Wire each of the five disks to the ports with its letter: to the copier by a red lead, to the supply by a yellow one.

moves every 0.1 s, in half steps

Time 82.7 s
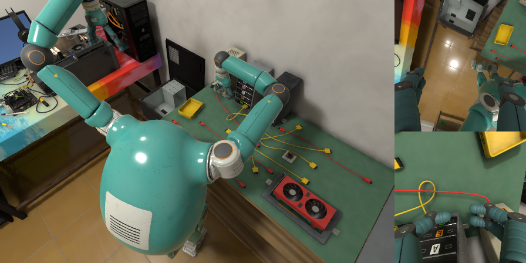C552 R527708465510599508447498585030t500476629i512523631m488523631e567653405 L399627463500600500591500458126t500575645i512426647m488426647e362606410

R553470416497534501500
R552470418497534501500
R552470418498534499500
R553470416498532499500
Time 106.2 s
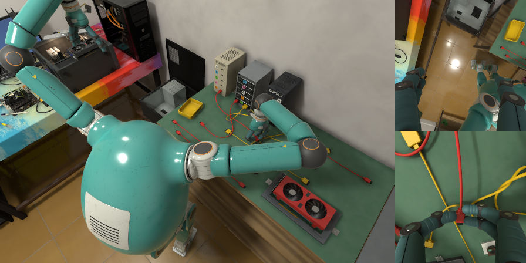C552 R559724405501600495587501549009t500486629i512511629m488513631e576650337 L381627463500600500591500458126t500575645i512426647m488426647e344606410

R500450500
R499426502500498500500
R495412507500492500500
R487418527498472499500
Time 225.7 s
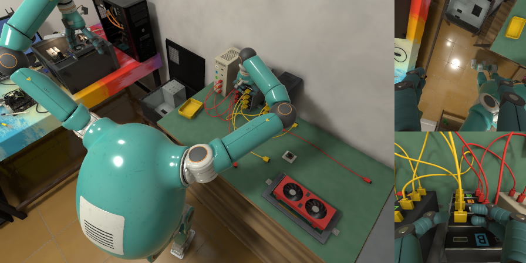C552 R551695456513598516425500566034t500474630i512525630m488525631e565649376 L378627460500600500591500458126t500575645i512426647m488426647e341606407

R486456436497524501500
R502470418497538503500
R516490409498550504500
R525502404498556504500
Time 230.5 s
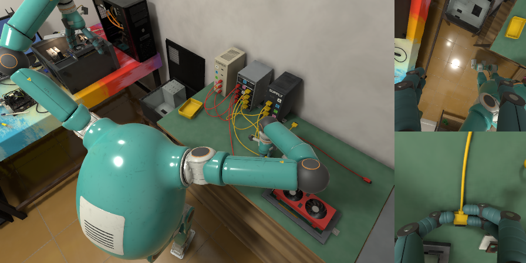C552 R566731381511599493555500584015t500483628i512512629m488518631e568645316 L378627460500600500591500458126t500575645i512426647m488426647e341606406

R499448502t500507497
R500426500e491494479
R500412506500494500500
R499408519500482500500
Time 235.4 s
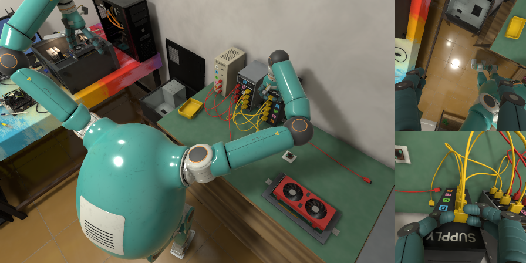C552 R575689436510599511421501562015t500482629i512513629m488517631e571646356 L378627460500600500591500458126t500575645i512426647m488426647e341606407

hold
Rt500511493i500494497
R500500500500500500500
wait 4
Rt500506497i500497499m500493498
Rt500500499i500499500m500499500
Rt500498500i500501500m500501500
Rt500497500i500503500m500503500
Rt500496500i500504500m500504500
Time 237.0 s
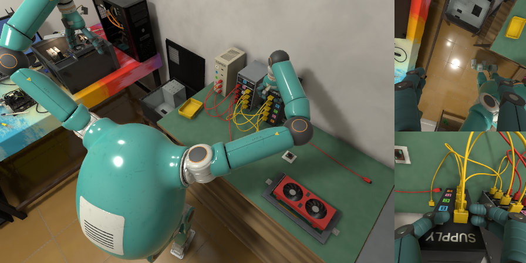C552 R575689436510599511421501562033t500474629i512523630m488525631e571646356 L378627460500600500591500458126t500575645i512426647m488426647e341606406

hold
Ri500501500
hold
R492490492t500503500i500499500m500499500
R482474482499500502500t500506498i500496499m500496498
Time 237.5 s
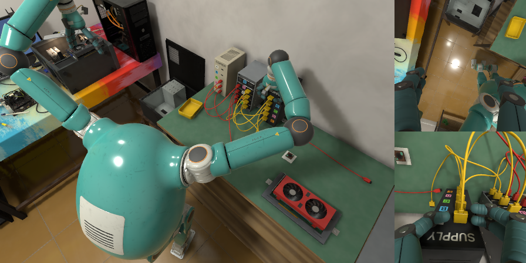C552 R574688435510599511421501562032t500475629i512524630m488525631e571646356 L378627460500600500591500458126t500575645i512426647m488426647e341606406

R482460464499506502500t500502499i500498500m500498499
R495456444500518500500t500506497i500495498m500494498
R514466430500528500500t500498501i500501501m500500501
R532486429499534502500
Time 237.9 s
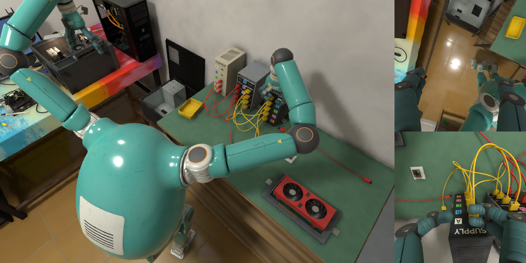C552 R575680422511599510432500573026t500479628i512521630m488521630e572644347 L378627460500600500591500458126t500575645i512426647m488426647e341606406

R542500431497536501500
R545504434497536501500
R548508438499536502500
R551516439500536500500
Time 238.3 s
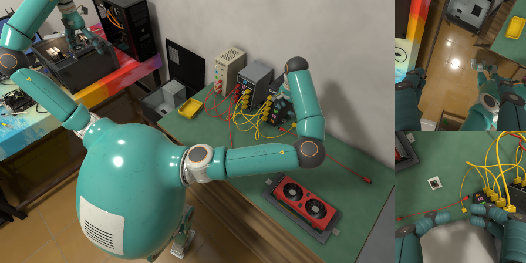C552 R585681407512599506455500589029t500476629i512523631m488523631e572644334 L378627460500600500591500458126t500575645i512426647m488426647e341606406

R554522443500538500500
R557528446499538502500
R559532447497536501500
R557534446498536499500
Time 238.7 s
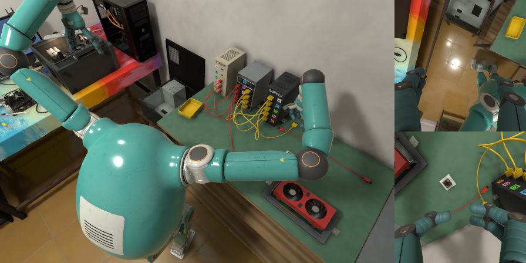C552 R598688395512599501482501598029t500476629i512523631m488523631e570644325 L378627460500600500591500458126t500575645i512426647m488426647e341606406

R557534446500536500500
R559532447500536500500
R559532447500536500500
R557534446500538500500
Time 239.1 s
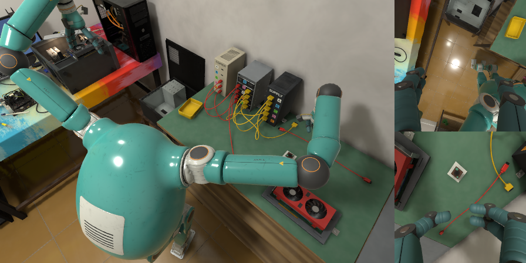C552 R611695383512599498510501599029t500476629i512523631m488523631e569644319 L378627460500600500591500458126t500575645i512426647m488426647e341606406

R557534448500538500500
R557534448500536500500
R559534447500536500500
R559534447501536498500
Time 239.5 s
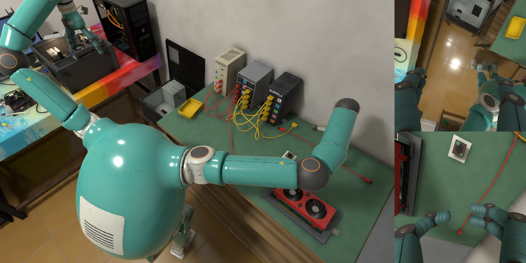C552 R624703371511599494538501593029t500476629i512523631m488523631e568645318 L378627460500600500591500458126t500575645i512426647m488426647e341606406

R557532448501536498500
R557532446500536500500
R556532450500534500500
R552530454500532500500
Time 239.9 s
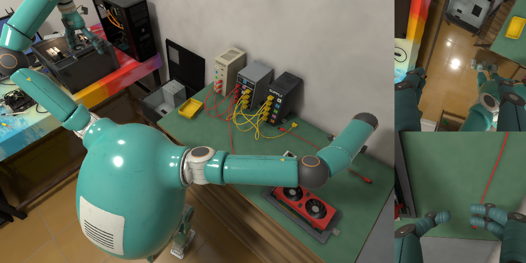C552 R636710359509599492561501579029t500476629i512523631m488523631e570647320 L378627460500600500591500458126t500575645i512426647m488426647e341606406

R540524462500526500500
R529516473500518500500
R517508485501510498500
R507504494499504497500
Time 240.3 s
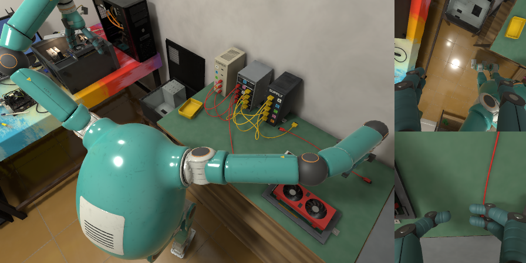C552 R642713354508599491571500571029t500476629i512523631m488523631e571649324 L378627460500600500591500458126t500575645i512426647m488426647e341606406

hold
hold
hold
B502496500
B505489500
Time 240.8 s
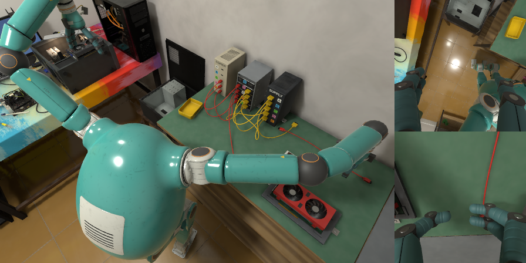C552 R642712354509599491571500571029t500476629i512523631m488523631e572649324 L378627460500600500591500458126t500575645i512426647m488426647e342606406

B507481500
B509475500
B511470500
B512469500
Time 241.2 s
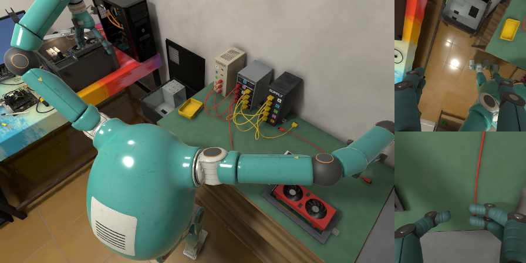C552 R653713353509599491571500571029t500476629i512523631m488523631e583649323 L390627459500600500591500458126t500575645i512426647m488426647e353606406

B512469500
B512472500
B510476500
B507482500
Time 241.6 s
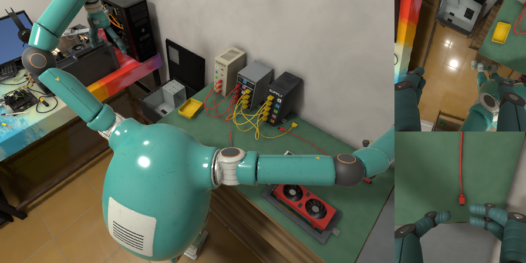C552 R667713353508599491571501571029t500476629i512523631m488523631e597649322 L404626458500600500591501458126t500575645i512426647m488426647e366606405

B504489500
hold
hold
R497514503t500502500i500498500m500498500 B500500500
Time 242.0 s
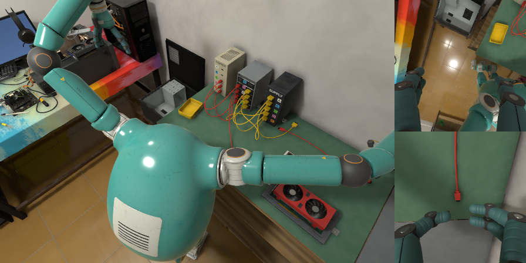C552 R670713352508599491571501571029t500476629i512523631m488523631e600649322 L407627458500600500591501458126t500575645i512426647m488426647e369606405

R498534504t500503499i500497499m500498499
R501548503t500501500i500499500m500499500
R498548504t500504499i500496499m500496499
R497538501501500498500t500499500i500500501m500500501
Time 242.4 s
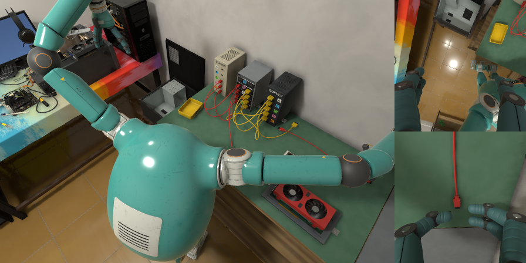C552 R670722353508599491570501571025t500478629i512521630m488521630e600651323 L407627458500600500591500458126t500575645i512426647m488426647e370606405

R498526499t500499501
R500514500i500501500
hold
hold
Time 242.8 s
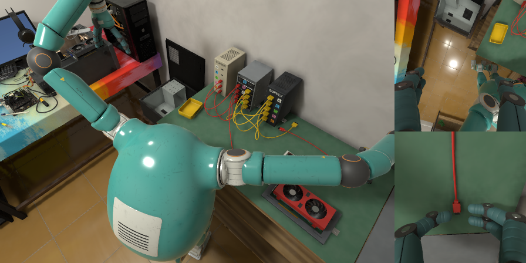C552 R669726353509599491571500571026t500478630i512520630m488521631e600652323 L407627458500600500591500458126t500575645i512426647m488426647e370606405

hold
R495512496
R490526492502500501500
R490530492
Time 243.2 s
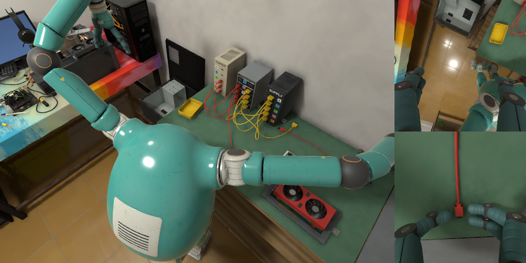C552 R668728352509599492571500571026t500478630i512521630m488521631e600651322 L407627458500600500591500458126t500575645i512426647m488426647e370606405

R495526496
R499520502
R499516502
R500508500
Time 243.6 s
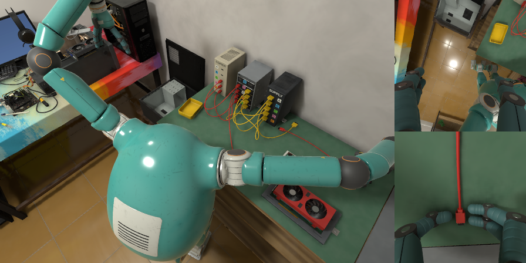C552 R668733352509599492571499571026t500478629i512520630m488521631e600652322 L407627458500600500591500458126t500575645i512426647m488426647e370606405

Ri500501501
hold
Rt500505500i500497501m500495499
Rt500508500i500493501m500492499
Rt500505498i500497500m500496498
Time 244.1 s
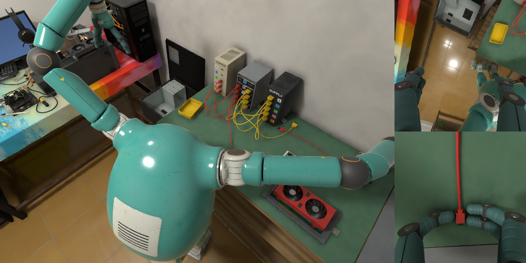C552 R668733352509599492571499571016t500483629i512517629m488516630e600652322 L407627458500600500591500458126t500575645i512426647m488426647e370606405

Rt500508496i500494498m500493497
Rt500510494i500492497m500491496
Ri500492497
Rt500509496m500491497
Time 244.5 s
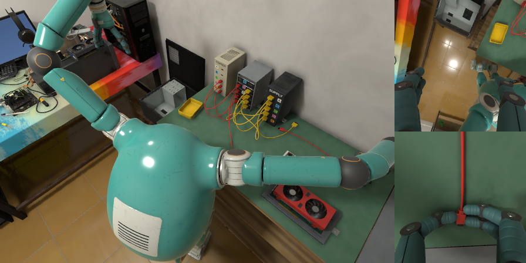C552 R668733352509599492571500571010t500486627i512513628m488514629e601652322 L407627458500600500591500458126t500575645i512426647m488426647e370606405

Rt500508496i500495499
Rt500509495i500494498m500490496
hold
Rt500511494i500493498m500489495
hold
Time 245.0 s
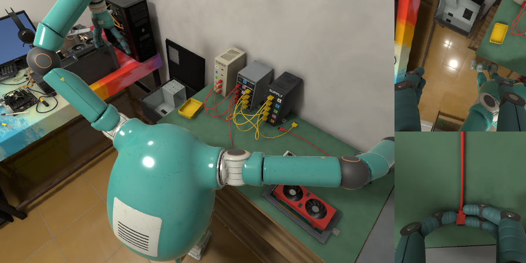C552 R668733352509599492571500571009t500487628i512512628m488514630e600652322 L407627458500600500591500458126t500575645i512426647m488426647e370606405

hold
hold
Ri500492497
hold
Re503508497
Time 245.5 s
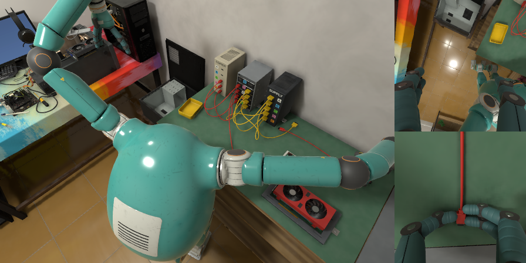C552 R668733352509599492571499571009t500487628i512512629m488514630e600652322 L407627458500600500591500458126t500575645i512426647m488426647e370606405

hold
Rt500510495i500493497m500490496
Rt500511493i500492496m500489495e502508496
hold
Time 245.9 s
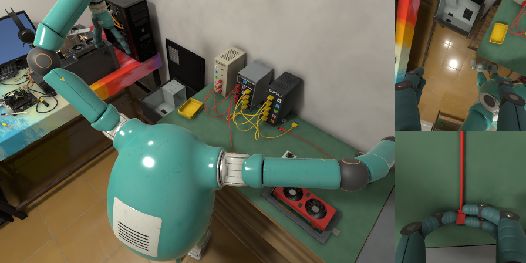C552 R668733352509599492570500571009t500487628i512512629m488514630e601654321 L407627458500600500591500458126t500575645i512426647m488426647e370606405

Re502512494
Rm500488495
Rt500510495i500493497m500490496
Rt500511493i500492496m500489495e502514494
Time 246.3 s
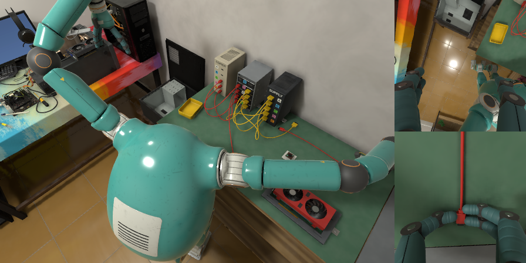C552 R668733352509599492570500571009t500487629i512512629m488514630e601655320 L407627458500600500591500458126t500575645i512426647m488426647e370606405

Rt500512493
R499498497t500511494i500493497
R501490498t500512493i500492496m500488495
R501474498t500511494i500493497m500489495
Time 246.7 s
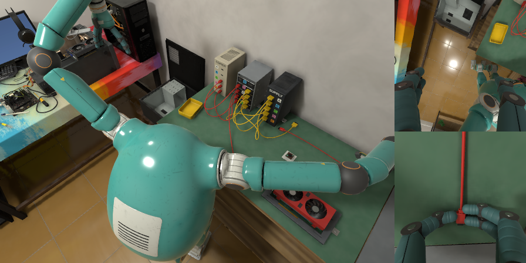C552 R668731352509599492571500571009t500487629i512512629m488514631e601656319 L407627458500600500591500458126t500575645i512426647m488426647e370606405

R499458502t500508495i500494497m500491496
R489436511
R479418519t500509495
R468410530502498501500
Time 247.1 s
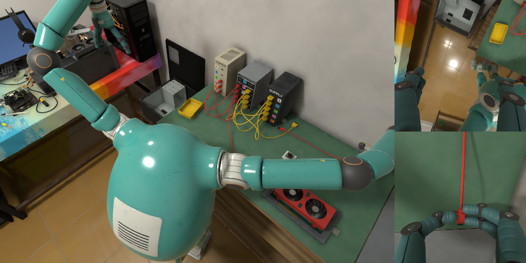C552 R665716355509599492570499571009t500487629i512512629m488514631e598648319 L407627458500600500591501458126t500575645i512426647m488426647e370606405

R460410538
R457412541499498502500e482456501
R457414541e484466502
R457416541500498500500
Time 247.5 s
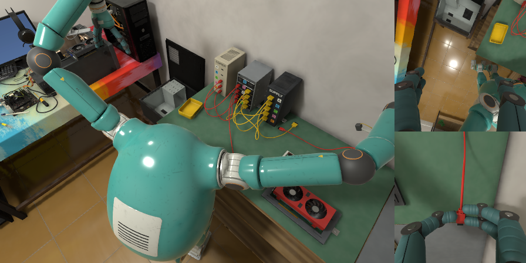C552 R655697364509599492569500572009t500487629i512512629m488514631e595638319 L407627458500600500591501458126t500575645i512426647m488426647e370605405

R457414541
R458414539500498500500e494486508
R456416538499498502500e487468521
R455414540499498502500e476452531
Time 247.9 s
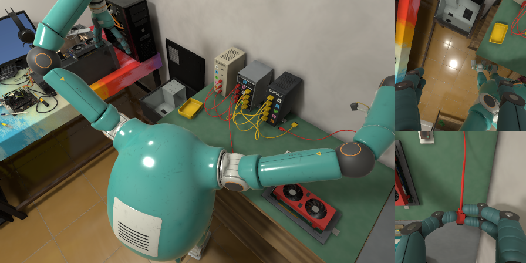C552 R646678373509599492568500573009t500487629i512512629m488514631e592632321 L407626458500600500591501458126t500575645i512426647m488426647e370605405

R456414542502496501500e473448534
R457418541504496500500
R459420537510496498500
R463430532518496492500
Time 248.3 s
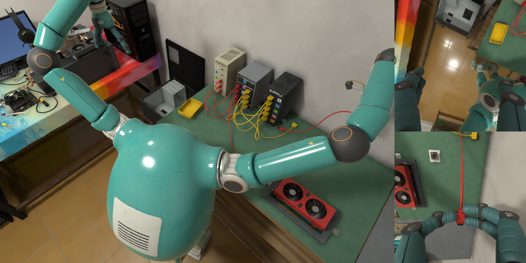C552 R636660382511599498566494575009t500487629i512512629m488514631e586622326 L407627458500600500591501458126t500575645i512426647m488426647e370606405

R467436527529498488500
R468438524533498488500
R468440524533496488500
R469442526533498488500
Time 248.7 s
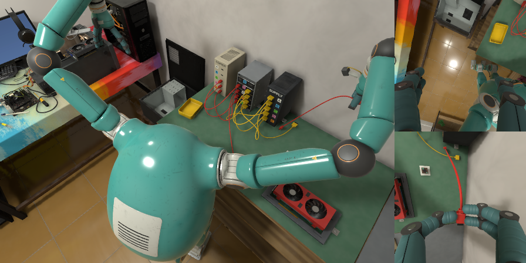C552 R629646388521595522562470572009t500487629i512512630m488514631e586624317 L407627458500600500591500458126t500575645i512426647m488426647e370606405

R469442526533500488500e501514468
R468440525533500488500e499512471
R468440524532500490500e498508478
R469440526522500494500
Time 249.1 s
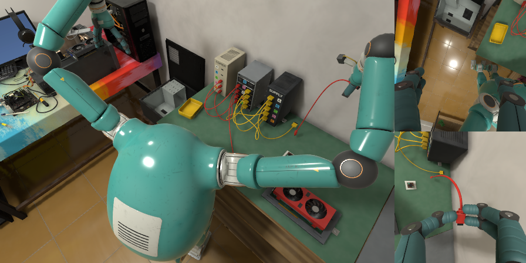C552 R623632394528585544559448562009t500487629i512512630m488514631e586627311 L407627458500600500591500458126t500575645i512426647m488426647e370606405

R469438528508498497500
R467438532501498498500
R468438530501498498500
R467450521500492496500
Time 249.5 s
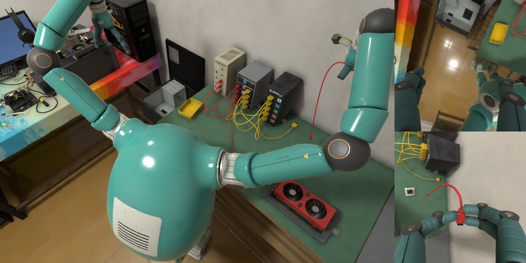C552 R615619401529584546557446562009t500487629i512512630m488514631e578615316 L407627458500600500591501458126t500575645i512426647m488426647e370605405

R464476502497474492500
R460494487493458486500
R452500480491446481500
R445500477490440478500t500510494i500493497m500490495
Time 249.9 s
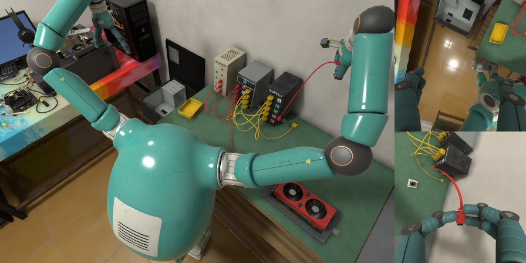C552 R605617398523584550526445580009t500487629i512512630m488514631e579616315 L407627458500600500591500458126t500575645i512426647m488426647e370606405

R442500478490440478500t500511494m500489495
R444502479490442476500t500512492i500491495m500488494e512520486
R444500479490442476500
R444500479490442476500
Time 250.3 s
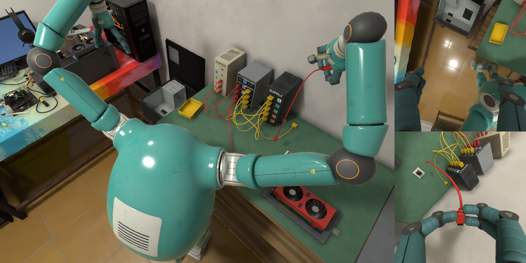C552 R592617393515584552478451584009t500487629i512512630m488514631e582622311 L407627458500600500591500458126t500575645i512426647m488426647e370606405

R444500479493442475500
R446500479494444474500
R446500479494448474500
R448500480495452476500t500512493i500492496
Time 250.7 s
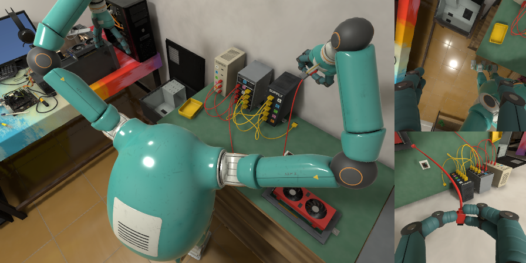C552 R580617389510584554437464568009t500487629i512512630m488514631e584625310 L407627458500600500591500458126t500575645i512426647m488426647e370606405

R455500483496460479500t500509495i500494497m500491496
R458502491497468486500
R453504513498474499500
R443508533499478508500
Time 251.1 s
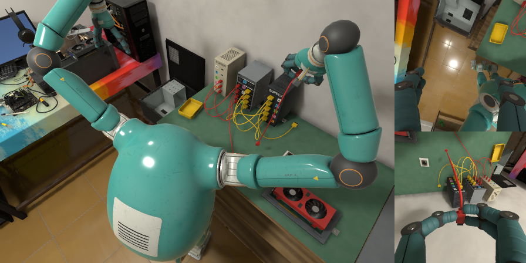C552 R570618389502584554420469552009t500487629i512512630m488514631e584625310 L407626458500600500591501458126t500575645i512426647m488426647e370606405

R431508545500478511500
R423508550499476513500m500490496
R419510553498474514500t500511494i500493496m500489495
R419510553498474514500t500512493i500492496m500488494
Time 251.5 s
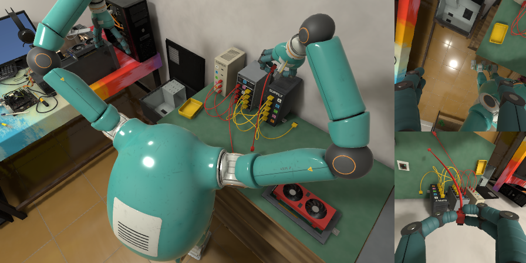C552 R552620400485584551415462537009t500487629i512512630m488514631e579617313 L407627458500600500591501458126t500575645i512426647m488426647e370606405

R420510551497476512500t500513492i500491495e484472539
R419510553497476512500e491476553
R419510553496476509500e492480560
R420510551497478507500e490482565
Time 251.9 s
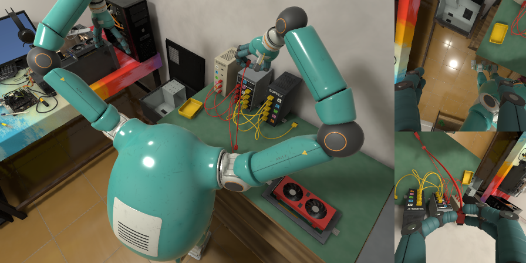C552 R534622411470585544412457522009t500487629i512512630m488514631e576611324 L407627458500600500591501458126t500575645i512426647m488426647e370606405

R420510551498478506500e489484569
R423508548498478504500e489488569
R435508542501482503500t500511493i500492496m500489494e489492563
R453506530501488503500e491498546
